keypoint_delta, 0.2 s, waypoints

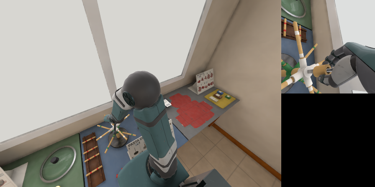R -220 666 402, 11 94 33, -95 0 31, 22, tips 15 27 124, 24 65 125, 6 63 125. Base. Camera 966, 0 67 74, 100 0 0

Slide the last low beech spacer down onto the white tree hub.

R501530497484499509512499500t501515496i499494498m500491496 B499500500
